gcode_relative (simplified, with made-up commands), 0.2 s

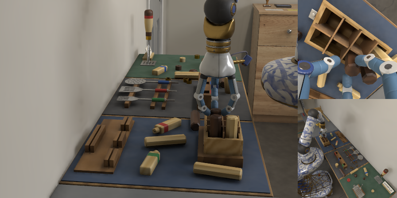R 377 342 117, -1 0 -100, -7 100 0, 30, tips 0 -22 146, 20 12 147, -20 11 147. Base. Camera 411 1467 512, 11 -94 -32, -99 -12 0

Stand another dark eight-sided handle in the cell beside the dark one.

G91 G1 X-0.3 Y-0.3 Z-3.2 A0.0 B0.0 C0.0 S27.0
M100 (thumb) 0.0 -6.1 0.0
M100 (index) 4.8 2.8 0.0
M100 (middle) -6.0 3.0 0.0
